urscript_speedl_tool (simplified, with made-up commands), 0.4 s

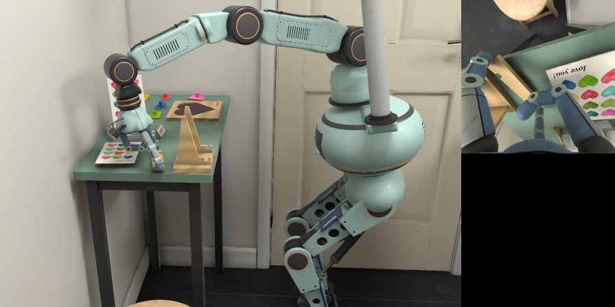R -241 568 1304, 15 99 1, -62 9 78, 105, tips 0 -85 145, -18 -10 95, -64 41 148. Camera 586, 0 39 92, 100 1 0

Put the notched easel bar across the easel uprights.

speedl(in_tool([0.068, -0.176, -0.090, 0.24, 0.50, -0.09]), a=5)
rq_move(93)
set_thumb([0.000, 0.000, 0.000])
set_index([0.000, 0.000, 0.000])
set_middle([0.000, 0.000, 0.000])
